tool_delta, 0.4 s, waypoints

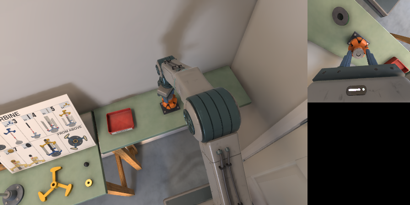R -13 796 444, -1 100 0, -52 0 -85, 44. Base. Camera 907, -10 88 46, 99 11 0

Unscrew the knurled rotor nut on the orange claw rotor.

R500500500500500514456 B500500500
